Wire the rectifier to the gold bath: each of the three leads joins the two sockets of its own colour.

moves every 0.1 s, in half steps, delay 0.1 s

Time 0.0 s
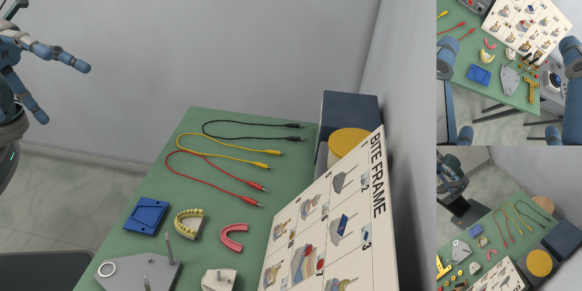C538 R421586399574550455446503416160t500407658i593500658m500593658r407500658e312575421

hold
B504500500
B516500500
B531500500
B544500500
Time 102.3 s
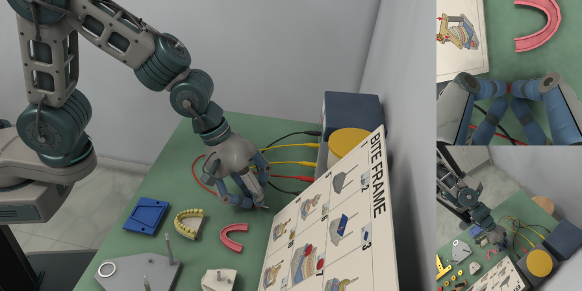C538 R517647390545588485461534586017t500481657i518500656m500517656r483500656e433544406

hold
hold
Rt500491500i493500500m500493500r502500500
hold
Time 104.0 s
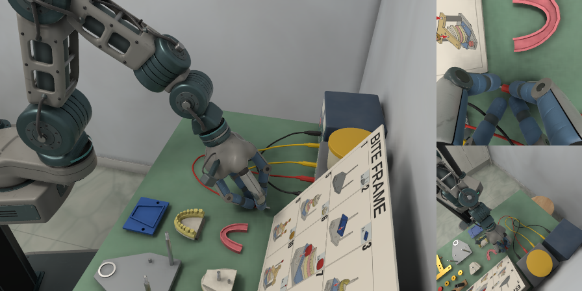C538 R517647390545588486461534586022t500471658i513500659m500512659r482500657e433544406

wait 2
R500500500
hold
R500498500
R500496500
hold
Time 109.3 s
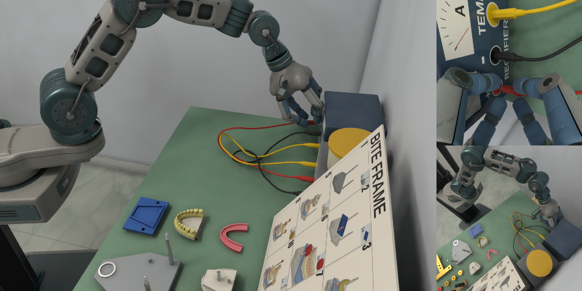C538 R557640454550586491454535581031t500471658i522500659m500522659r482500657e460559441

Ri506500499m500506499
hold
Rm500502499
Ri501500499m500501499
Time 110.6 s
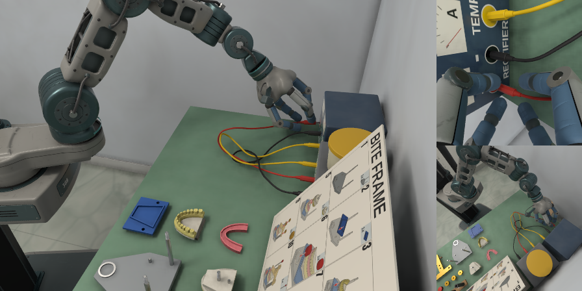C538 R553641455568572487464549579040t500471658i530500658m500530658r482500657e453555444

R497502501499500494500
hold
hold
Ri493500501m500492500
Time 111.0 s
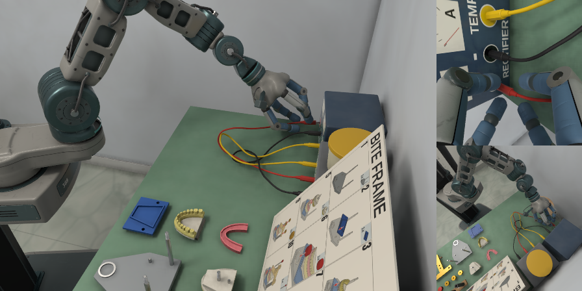C538 R552642455573567486467552578040t500471658i530500658m500530658r482500657e452555446

Rm500493501
Rm500493501
Ri493500501m500493501
Ri493500500m500493500
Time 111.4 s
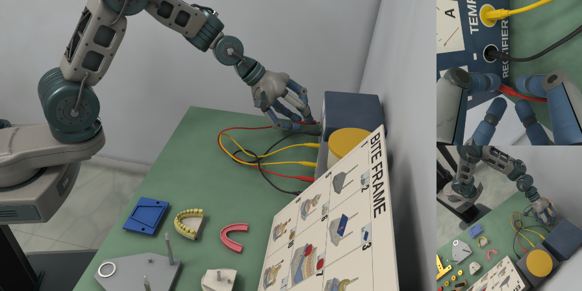C538 R552642455573567486467552578034t500471658i524500659m500524659r482500657e452555446

Ri493500500m500493500
Ri491500499m500491499
Ri491500498m500490498
Ri490500497m500491497
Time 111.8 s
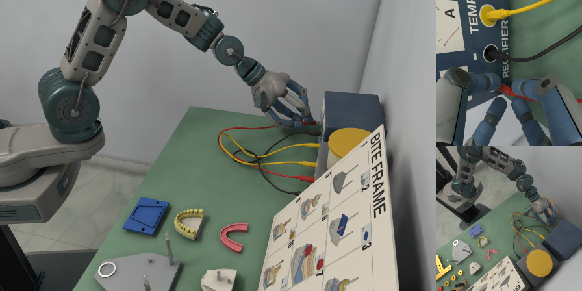C538 R552642455573567486467552578026t500471658i517500659m500516659r482500657e452555446

Ri488500496m500487495
hold
hold
R504498498
R506494499
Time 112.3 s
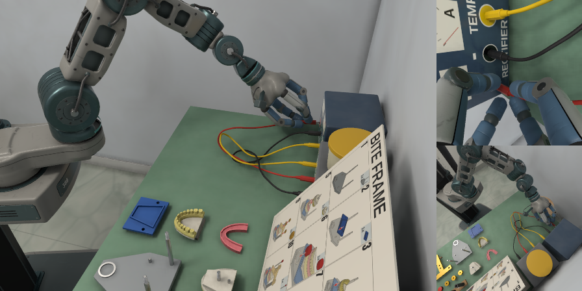C538 R552642455573567486467552578023t500471658i514500660m500514659r482500657e452555446

R508494498m500489494
R511496498
R514498497
R515498495
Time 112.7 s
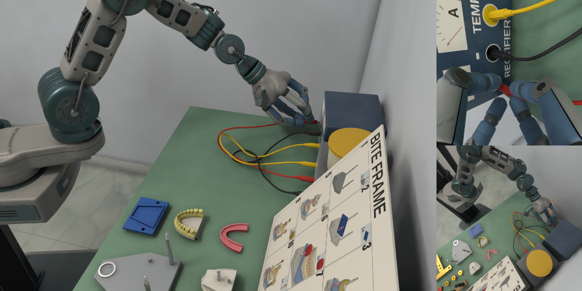C538 R553641455573567486467552578023t500471658i514500660m500514659r482500657e452555445

R515500495
R519500493
R520500494
R520498494
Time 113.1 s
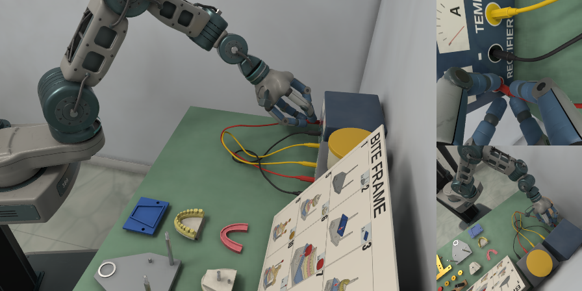C538 R555641455572568486466552578023t500471658i514500660m500514659r482500657e454556445

R522498492
R523498494
hold
R513498494
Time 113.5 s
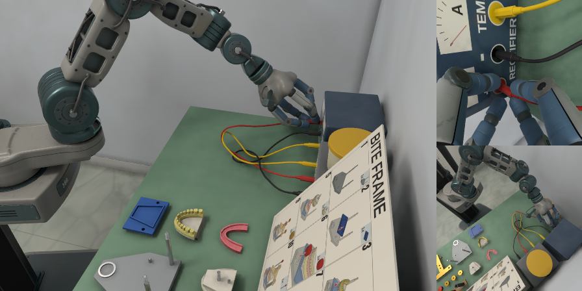C538 R556641455572568486466552578023t500471658i516500660m500514659r482500657e455557445

R506498494
R499498494
R495498497
R495498497
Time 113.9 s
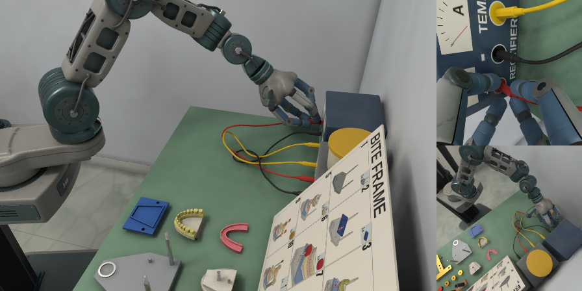C538 R557641455572568486466552578023t500471658i515500660m500514659r482500657e455556445

hold
hold
hold
R497498501t500503500i492500495m500492495r497500500
Rt500495500i521500496m500523497r484500500
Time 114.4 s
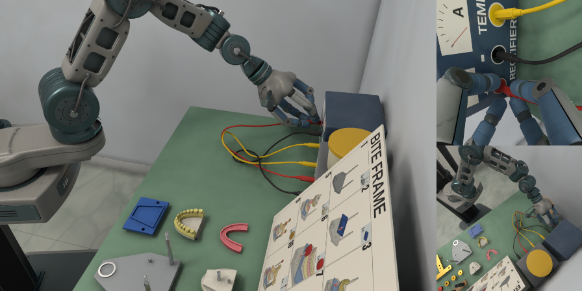C538 R556641454573567486467552579023t500471658i515500660m500514659r482500657e454556445

Rt500487500i530500495m500532496r477500501
Ri536500493m500537495r480500500
Ri517500499m500517499
Ri503500501m500503501
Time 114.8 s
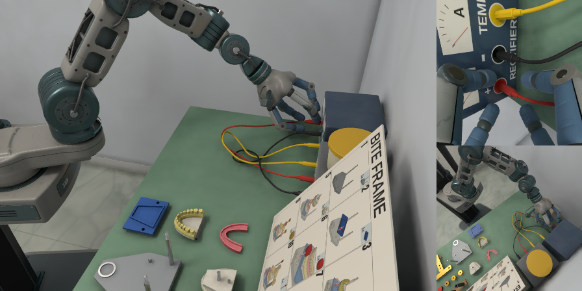C538 R556641454573567486467552579059t500462658i539500656m500540656r464500658e454556445

R501500498m500495503
Ri496500502
R501496498
R497488501m500499500
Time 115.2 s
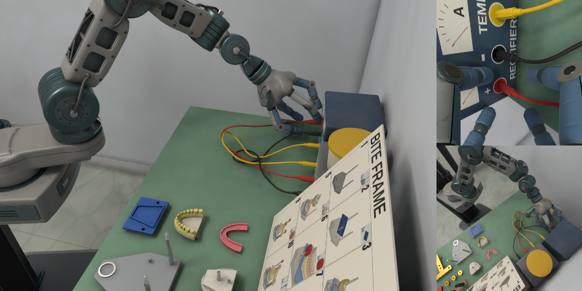C538 R556641454573567486467552578065t500459658i543500657m500543657r459500657e454556445

R494478501i499500500
R489468502
R483458504
R466448509500500504500
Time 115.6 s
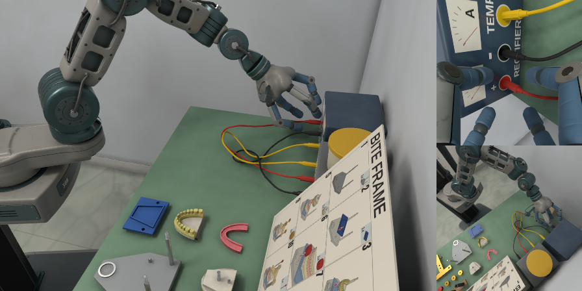C538 R555636455573567486467552578064t500459658i542500657m500542657r459500657e452554444

R445438512502500511500
R432434513502500518500
R427432513503500521500
R426432514504500524500
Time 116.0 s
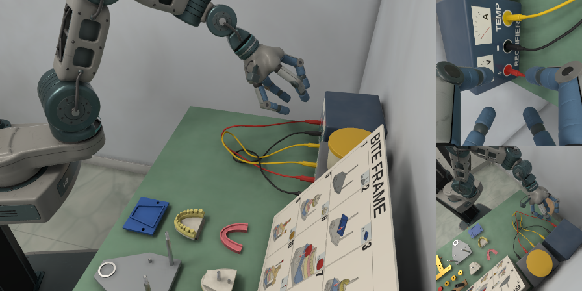C538 R544624457568572487463549579064t500459658i542500657m500542657r459500657e441548441

R425430516504500527500
R431436515506500528500
R442444512505500525500
R454456508504502524500
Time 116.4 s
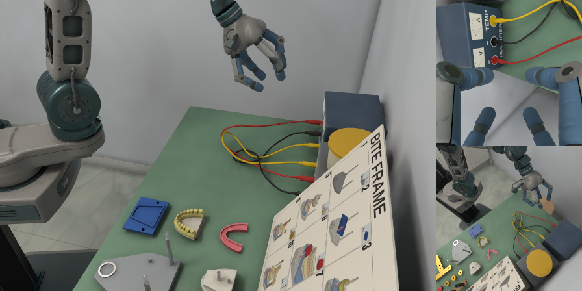C538 R529611460555583490455540580064t500459658i542500657m500542657r459500657e430544437

R467466507505502522500
R481482504504500517500
R493492500
hold
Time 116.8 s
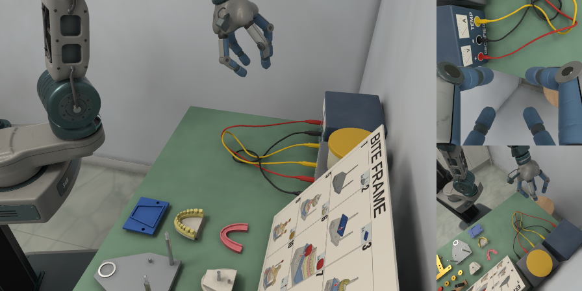C538 R521603461542590492450530581064t500459658i542500657m500542657r459500657e429544438

hold
hold
hold
hold
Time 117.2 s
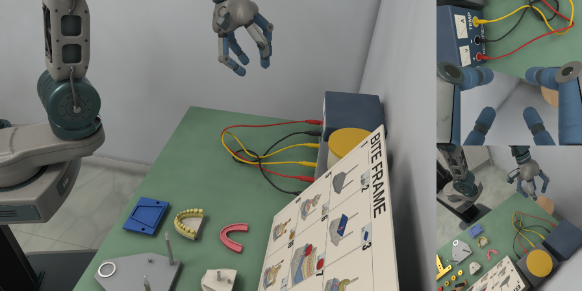C538 R521603461542591492450530581064t500459658i542500657m500542657r459500657e430544438

hold
hold
hold
hold
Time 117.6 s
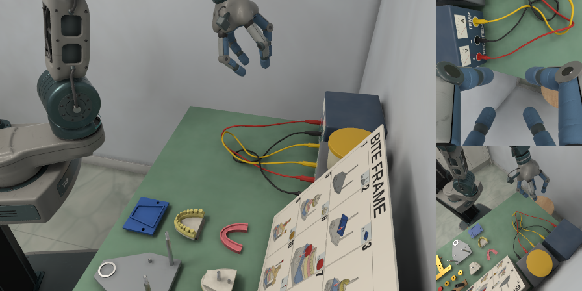C538 R521603461542591492450530581064t500459658i542500657m500542657r459500657e430544438

done
